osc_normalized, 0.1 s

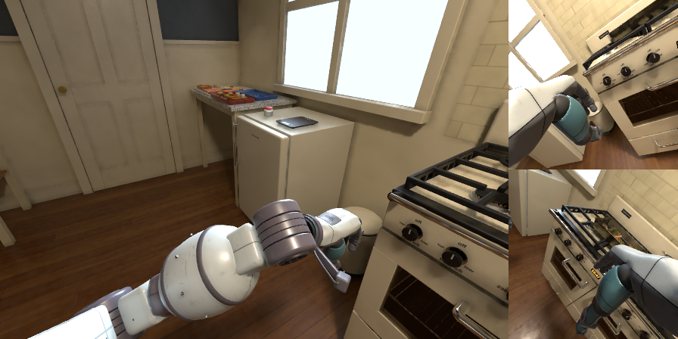R 575 -288 995, 0 0 -100, 100 0 0, 119, tips 21 -14 152, 30 130 154, 6 130 155. L 685 103 835, 36 -11 -93, -91 20 -38, 37, tips 21 -29 153, 30 -86 155, 6 -87 154. Base. Head 35 27. Camera 255 52 1250, 73 51 -46, 57 -82 0

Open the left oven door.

[0.000, 0.000, 0.000, 0.000, 0.000, 0.000, -1.00, 0.000, 0.000, 0.000, 0.000, 0.000, 0.000, 0.000, 0.000, 0.000, 0.009, -0.151, -0.046, -0.002, -0.037, -0.027, 0.36, 0.000, 0.000, 0.000, 0.000, 0.000, 0.000, 0.000, 0.000, 0.000, 0.000, 0.000, 0.000, 0.000, 0.000]
